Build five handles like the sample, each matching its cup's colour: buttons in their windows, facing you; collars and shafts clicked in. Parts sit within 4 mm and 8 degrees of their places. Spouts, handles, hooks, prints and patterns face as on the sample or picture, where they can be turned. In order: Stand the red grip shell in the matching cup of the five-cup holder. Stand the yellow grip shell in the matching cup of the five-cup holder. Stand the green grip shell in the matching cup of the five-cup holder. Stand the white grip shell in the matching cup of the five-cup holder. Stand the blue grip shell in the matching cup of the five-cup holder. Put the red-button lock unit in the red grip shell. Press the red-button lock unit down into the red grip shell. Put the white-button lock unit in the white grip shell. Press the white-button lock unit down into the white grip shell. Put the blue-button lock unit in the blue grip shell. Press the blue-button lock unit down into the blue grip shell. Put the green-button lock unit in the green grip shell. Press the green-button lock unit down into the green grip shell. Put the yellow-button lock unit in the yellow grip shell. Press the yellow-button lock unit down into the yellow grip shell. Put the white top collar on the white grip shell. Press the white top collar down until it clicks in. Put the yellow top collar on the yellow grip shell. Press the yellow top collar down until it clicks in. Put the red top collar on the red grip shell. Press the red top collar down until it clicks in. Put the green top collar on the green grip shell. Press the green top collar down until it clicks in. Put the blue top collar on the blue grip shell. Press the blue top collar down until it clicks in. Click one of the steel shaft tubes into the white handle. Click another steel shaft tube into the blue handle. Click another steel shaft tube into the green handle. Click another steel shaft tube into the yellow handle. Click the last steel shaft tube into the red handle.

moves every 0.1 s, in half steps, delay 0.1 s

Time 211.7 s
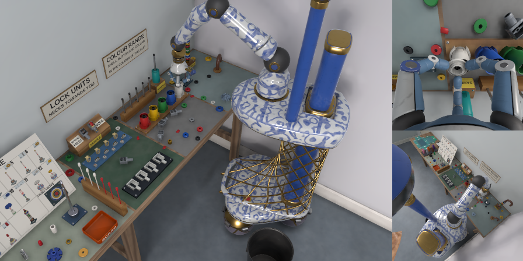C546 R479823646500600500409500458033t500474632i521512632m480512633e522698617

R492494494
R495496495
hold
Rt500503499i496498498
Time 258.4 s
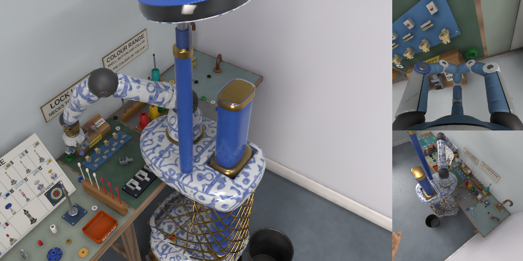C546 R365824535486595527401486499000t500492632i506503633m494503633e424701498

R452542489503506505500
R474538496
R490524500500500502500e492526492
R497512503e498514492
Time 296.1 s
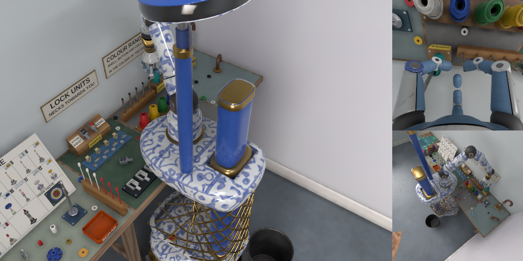C546 R445805643501600500415500448024t500480633i517510633m483509633e461690583

R479502491
R491504496
hold
hold
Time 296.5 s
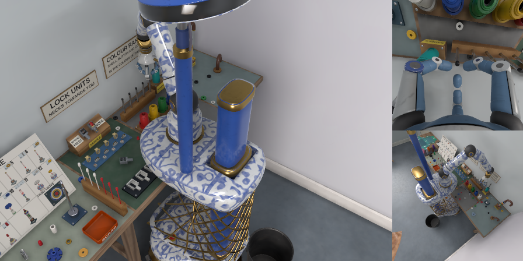C546 R441805641500600500415500447024t500480633i517510633m483509633e459690582

hold
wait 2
R500514500
R502530500
R502542500
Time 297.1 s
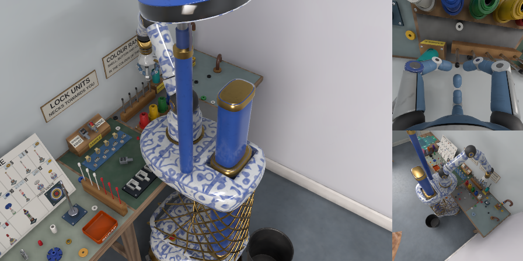C546 R441809641500600500415500447024t500480633i517510633m483509633e459691583

R500550498
R500550500
R500544500
R500532500
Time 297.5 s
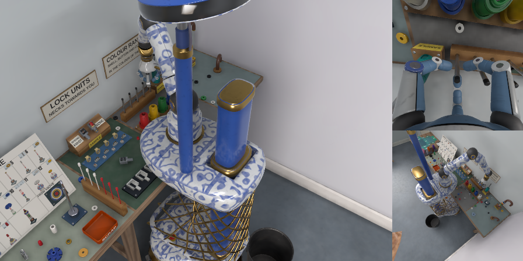C546 R441818641500600500415500447024t500480633i517510633m483509633e458696587

R500522500
hold
R500502500
hold
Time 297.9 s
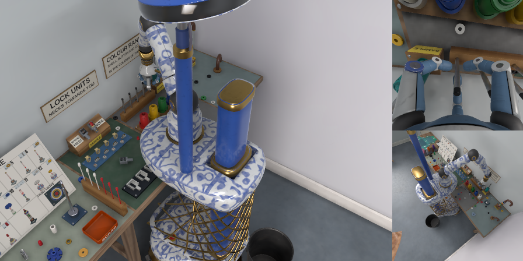C546 R441822641500600500415500447024t500480633i517510633m483509633e457699589

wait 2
Rt500506500i495497500m505498500
hold
Rt500505500i495497500m505498500
Rt500504500i495497500m505497500
Rt500504500i495497500m505497500
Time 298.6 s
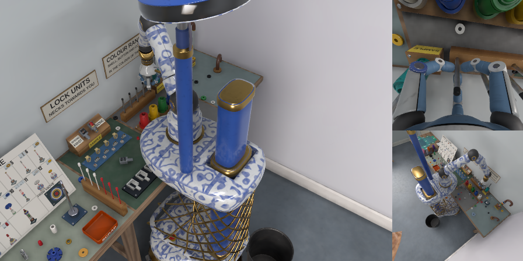C546 R441822641500600500415500447012t500486633i512507633m488507633e457699589

Rt500505500i495497500m505497500
Rt500500499i497498499m501499499
Rt500503497i495497495m505497495
Rt500507494i491495491m510494491
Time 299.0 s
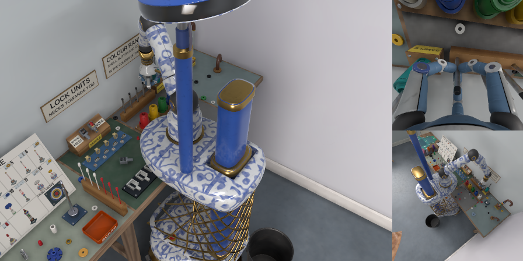C546 R441822641500600500415500447006t500489634i509505634m490506634e457699589

Rt500510493i488493489m513493489
R500498500t500509494i489494491m512493491
R500494500t500508495
R500480500
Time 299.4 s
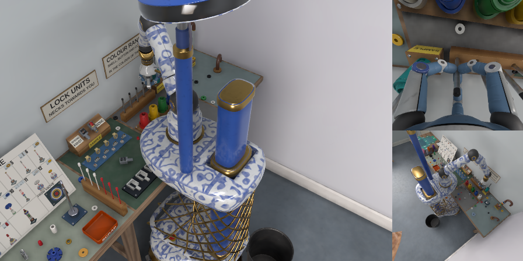C546 R441822641500600500415500447004t500489632i508504632m491505632e457698589

R502462500
R510448500
R523438503500502500500
R548440503500504498500e523464476
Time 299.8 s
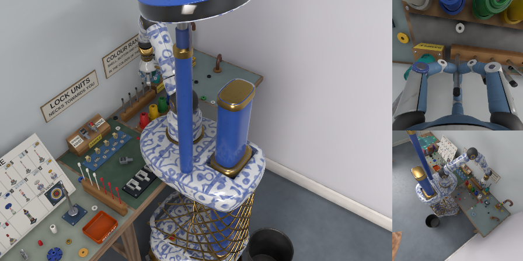C546 R442813641500600500415500447004t500489632i508504632m491505632e460692585

R573450505500508498500e533468482
R586460508500510500500e543472490
R595468510498510500500e546478493
R590472507498510500500
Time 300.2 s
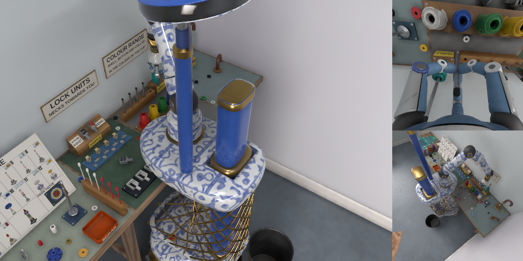C546 R456803642500600501413500451004t500489632i508504632m491505632e466687582

R582476507500510498500
R569484506500508498500
R552496504
R532502503500502500500
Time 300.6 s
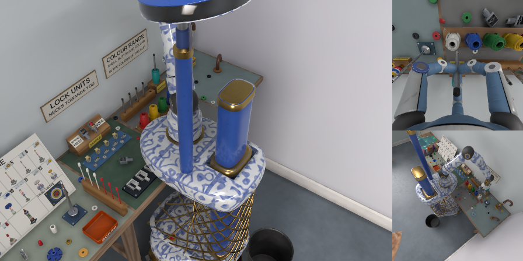C546 R474798643500600500409500458004t500489632i508504632m491505632e474684581

R515504503
hold
hold
hold
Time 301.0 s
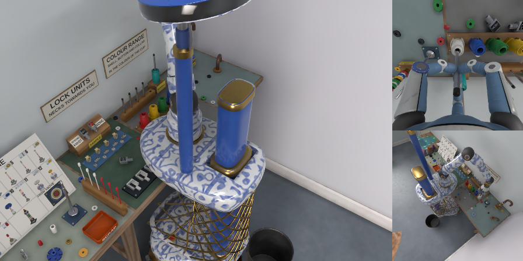C546 R478799644500600500409500459004t500489632i508504632m491505632e476684582

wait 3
R500502500t500512491i484491487m516489486
R498504500t500514489i481490483m519488482
R498508500t500515489
R498510500
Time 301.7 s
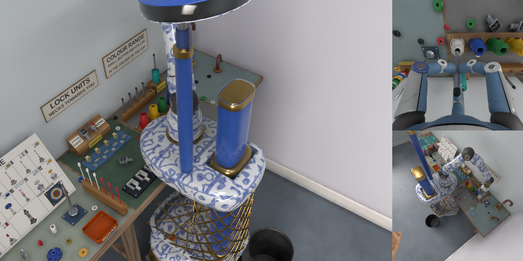C546 R478800644500600500409500458004t500489632i508504632m491505632e476684582

R500510500
R500508500t500515488
R500510500
R500510500
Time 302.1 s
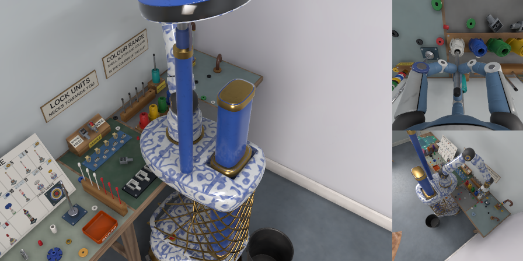C546 R478802644500600500409500458004t500490632i508505632m491505632e476686583

R500510500
R500510500
R500510500
R500510500
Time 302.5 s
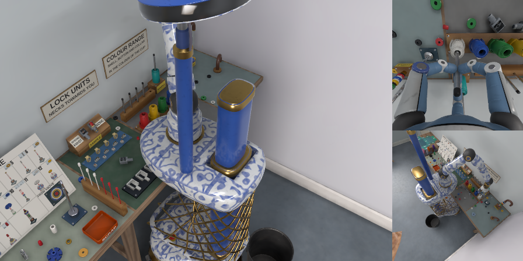C546 R478804644500600500409500458004t500490632i508505632m491505632e476686584

R500510500
R500510500
R500510500
R500510498
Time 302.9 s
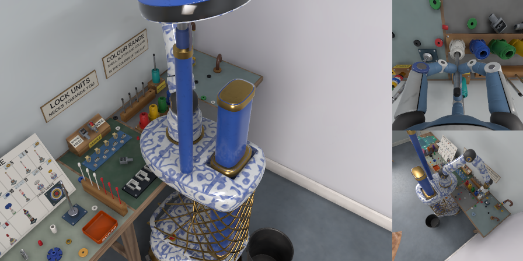C546 R478807644500600500409500458004t500490632i508505632m491505632e476687585

R500510498
R500510500
R500510500
R500510500
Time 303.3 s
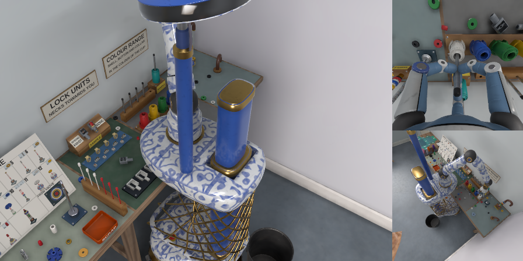C546 R478809644500600500409500458004t500490632i508505632m491505632e476689587

R500510500
R500510500
R500510500
R500514500
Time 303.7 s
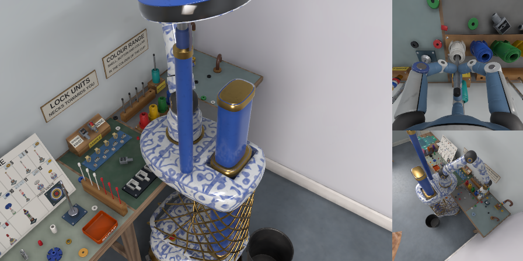C546 R478811644500600500409500458004t500490632i508505632m491505632e476690588

R500516500
R500520498
R500524498t500514489i481489482m520488482
R500528498
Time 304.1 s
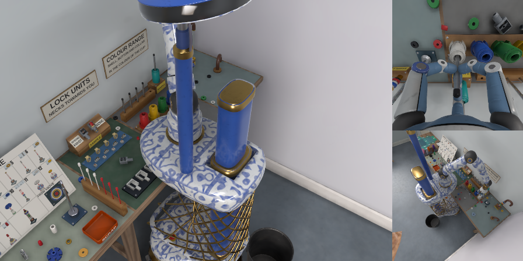C546 R478811644500600501409500459004t500490631i508505631m491506631e476690588

R500530498
hold
hold
R500516498
R500506498
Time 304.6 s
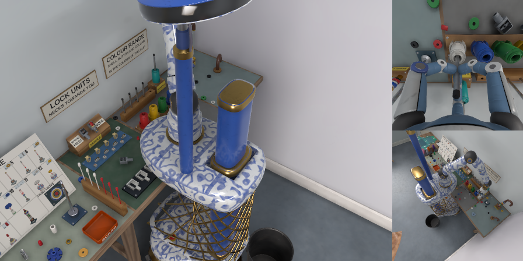C546 R478812644500600501409500459005t500489630i508505630m491505630e476690588

R500496500
R500488500
R500488500
hold
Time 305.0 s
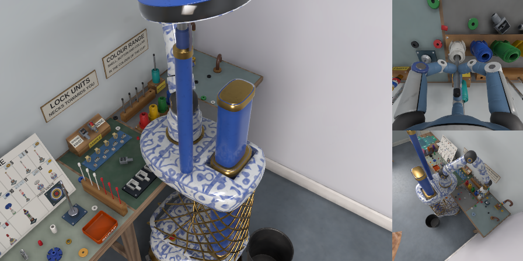C546 R478810644500600500409500458004t500489631i508504631m491505632e476689587

hold
hold
hold
R500500500500494500500
R500502500500486500500
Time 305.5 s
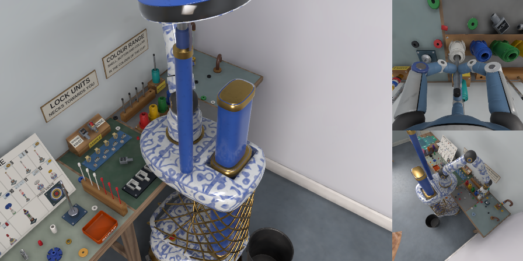C546 R478810644500600500409500458004t500489631i508504631m491505632e476689587

R500508500
R500512500
R500508500
hold
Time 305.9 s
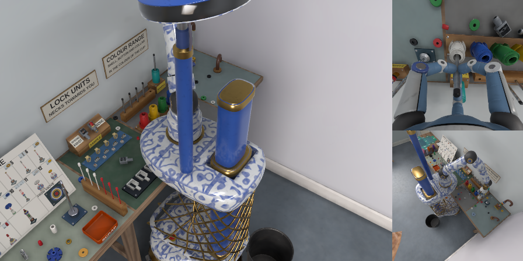C546 R478811644500600500412500453004t500489631i508504631m491505632e477690588

hold
R500504498
hold
hold
R500504500
hold
R500500500
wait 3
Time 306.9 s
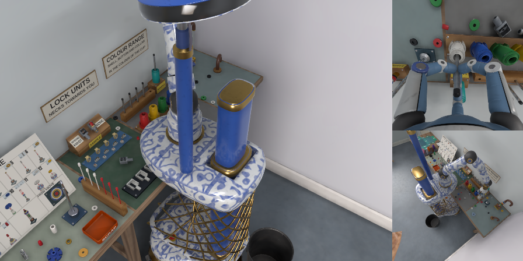C546 R478811644500600500412500453004t500489631i508504632m491505632e477690588

Rt500513491i483490485m517490485
Rt500506496i492496494m508495494
Rt500499500i500500501m501500500
Ri501501500m499500500
Rt500498500i502501500m498501500
Rt500498500m498501500
Rt500495500i504503500m496502500
Rt500492500i507504500m493504500
Rt500495501i506504501
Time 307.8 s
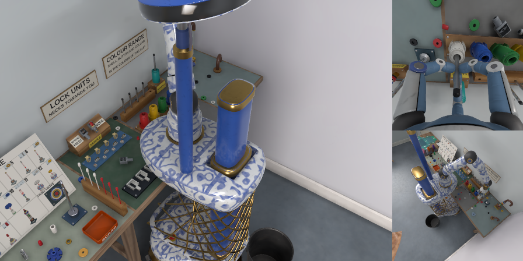C546 R478811644500600500412500453011t500485632i511506632m488507632e477690588

hold
Rm499501501
R500496500i501501500
R500488500
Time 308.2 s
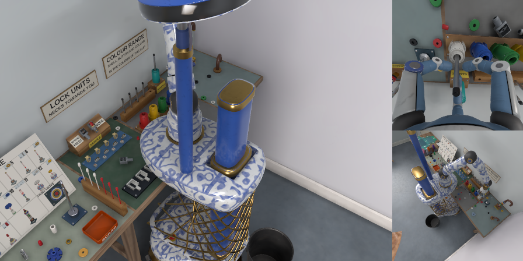C546 R478811644500600500412500453023t500480633i516509632m483510632e477690588

R500464500
R500438498500498500500
R484424494500494500500
R462424488500488500500
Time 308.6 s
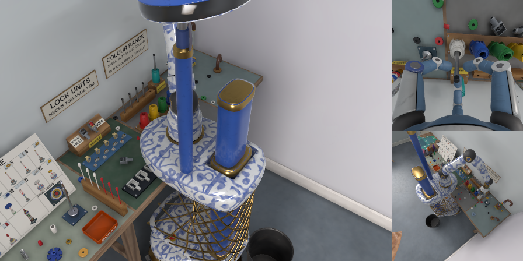C546 R478804644500600500412500452023t500480633i517510632m483510633e477686584

R436444482500480500500
R413470473500472500500
R402490470498468500500
R400498470498468500500
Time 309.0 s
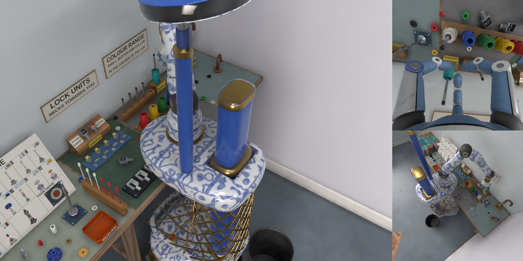C546 R465792640500600501420500440023t500480633i517510632m483510633e474680576

R402508470500468500500
R404520470500468500500
R420536474500474500500
R438548480500480502500
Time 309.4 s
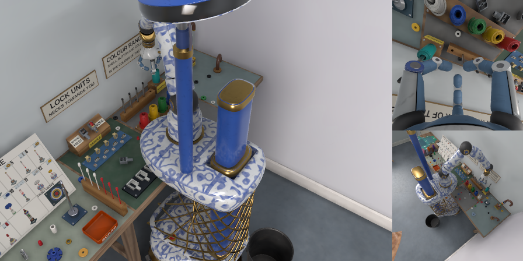C546 R441794633501600500439501421023t500480633i517510632m483510633e465682575

R462550488500488502500
R482544494500494500500
R493528498
R498514499
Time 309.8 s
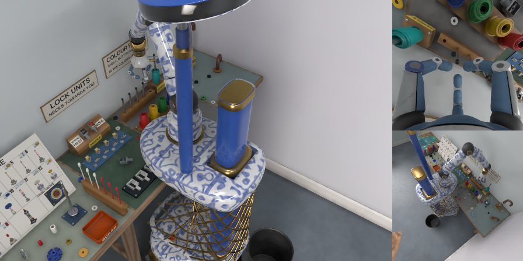C546 R434804631501600500445500416023t500480633i517510632m483510633e461686578

hold
hold
hold
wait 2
R500514502
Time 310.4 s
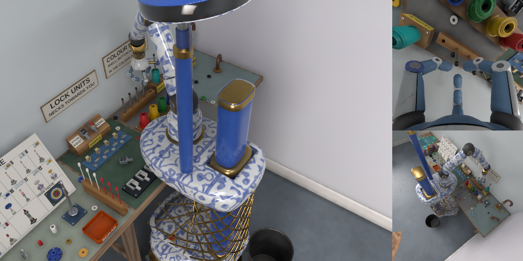C546 R434805631500600500445500416023t500480633i517510632m483510633e460686578

R501530504
R501544504
R500550502e484526520
R500548500e484526518
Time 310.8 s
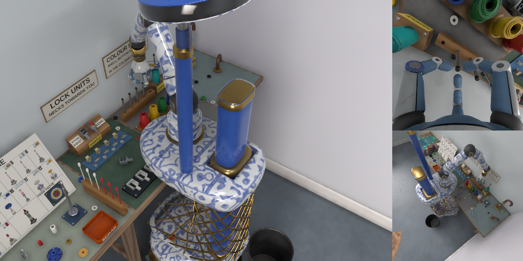C546 R434811631500600500445500416023t500480633i517510632m483510633e459690581

R500544500e488524517
R500534500e493520514
R500522500e496514509
R500510500e497506505
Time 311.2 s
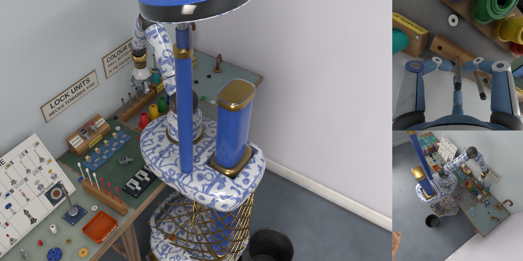C546 R434821631500600500445500416023t500480633i517510632m483510633e456696586

Re498500500
hold
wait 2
Rt500505500i496497500m504497500
hold
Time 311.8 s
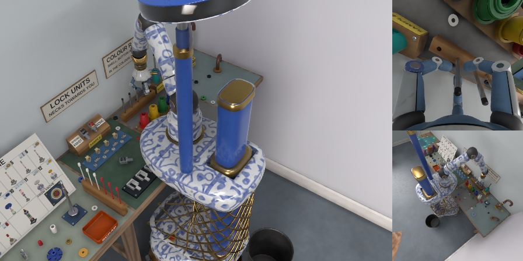C546 R434822631500600500445500416023t500480633i517510632m483510633e456696586

Rt500505500i496497500m505497500
Rt500504500i496498500m505497500
Rt500504500i496498500m505497500
Rt500504500i496498500m505497500
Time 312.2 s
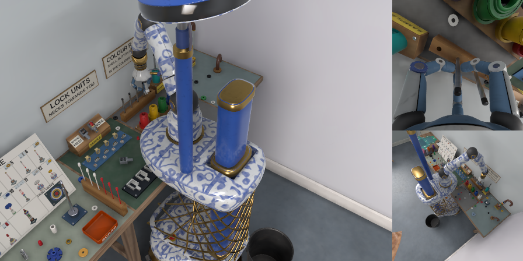C546 R434822631500600500445500416010t500487633i512507633m489506633e456696586

Rt500504500i496498500m505497500
Rt500501498i497499498m503498497
Rt500504496i493496494m507496493
Rt500508493i489493490m511494489
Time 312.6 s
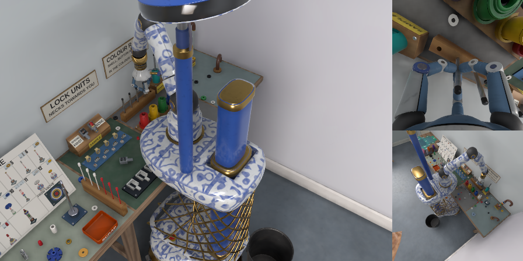C546 R434822631500600500445500416006t500489633i510506633m491505633e456696586

R500498500i489493490m512494490
R500494500i489494492
R500480500500498500500m511494492
R500464500
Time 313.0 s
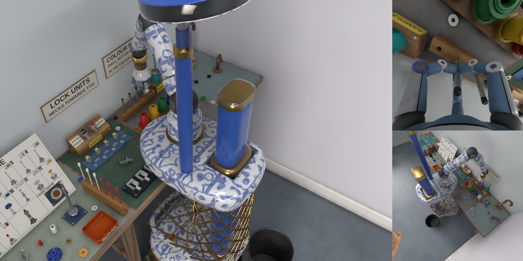C546 R434821631500600500445500416004t500490631i509505632m492504632e457695585

R508448500500504500500
R520436499500510500500
R543438498500520500500
R567450498498532500500
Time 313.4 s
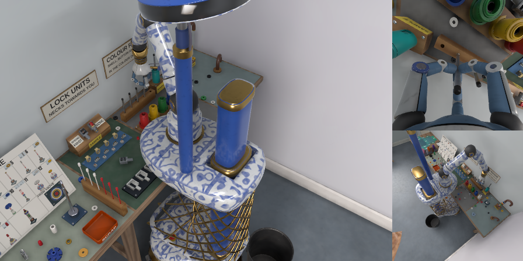C546 R437809631500600501441501419004t500490631i509505632m492504632e461686579

R582462499498540500500
R586466498500542500500
R583470496500540498500
R575476496498536499500
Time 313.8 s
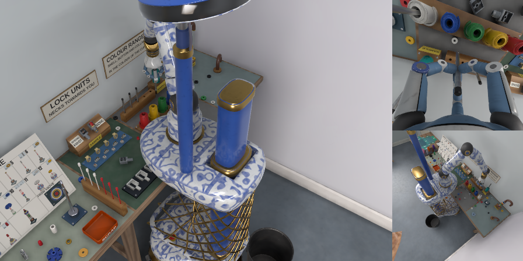C546 R452802631499600501423500437004t500490631i509505632m492504632e468681575

R564484499498530500500
R549494499500522500500
R531500499500514498500
R512504499500508498500
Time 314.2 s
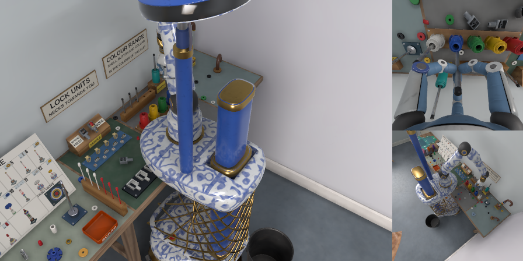C546 R466798630499600500410499456004t500490631i509505632m492504632e474678573

R504504501
hold
R500500500
hold
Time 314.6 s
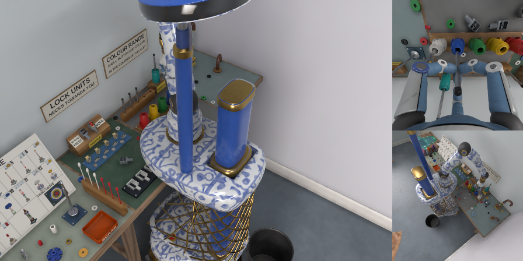C546 R468799630500600500409500459004t500490631i509505632m492504632e474678573

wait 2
R500502500t500512492i484490486m516491486
R500504500t500514490i481489482m519490482
R500506498
R500508498
R500510500
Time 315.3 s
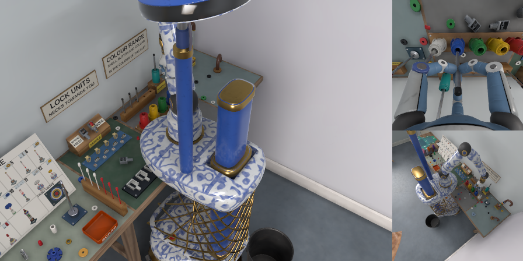C546 R468800629500600500409500459004t500490631i509505632m492505632e474679574

R500510500
R500510500
R500510500
R500512500
